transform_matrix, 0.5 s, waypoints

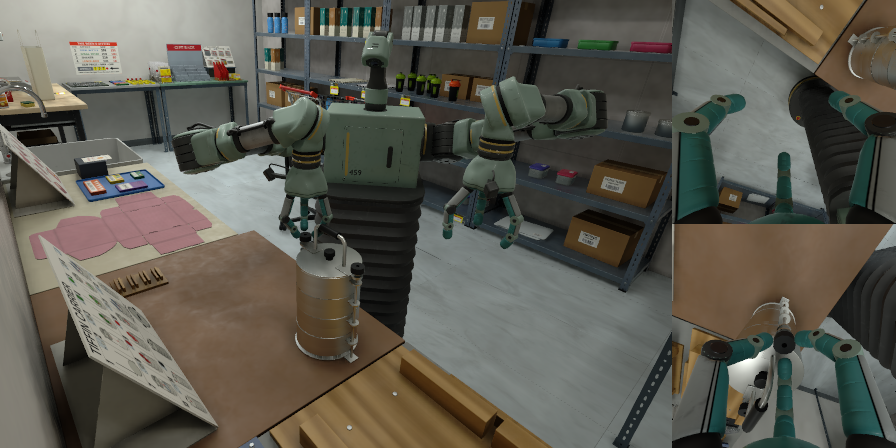R 427 -136 1102, 0 0 -100, -67 74 0, 30, tips 0 -23 146, 21 10 146, -19 12 146. L 490 214 1161, 1 0 -100, 29 -96 0, 100, tips 0 63 147, 48 -28 147, -49 -28 147. Base. Camera 1208 -12 1499, -90 -7 -43, -9 100 4
right matrix: -0.741 -0.672 0.001 0.427 -0.672 0.741 -0.003 -0.136 0.001 -0.003 -1.000 1.102; gripper: 0.030; thumb: 0.000 -0.023 0.146; index: 0.021 0.010 0.146; middle: -0.019 0.012 0.146
left matrix: 0.958 0.287 0.006 0.490 0.287 -0.958 0.000 0.214 0.006 0.002 -1.000 1.161; gripper: 0.100; thumb: 0.000 0.063 0.147; index: 0.048 -0.028 0.147; middle: -0.049 -0.028 0.147
base: 0.000 0.000 0.000

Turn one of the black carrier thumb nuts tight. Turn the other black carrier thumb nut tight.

right matrix: -0.223 -0.975 0.002 0.427 -0.975 0.223 -0.003 -0.137 0.003 -0.002 -1.000 1.122; gripper: 0.033; thumb: 0.000 -0.025 0.147; index: 0.022 0.012 0.146; middle: -0.021 0.012 0.147
left matrix: 0.852 0.523 -0.007 0.480 0.523 -0.852 -0.002 0.103 -0.007 -0.002 -1.000 1.163; gripper: 0.062; thumb: 0.000 0.046 0.147; index: 0.029 -0.017 0.147; middle: -0.029 -0.017 0.147
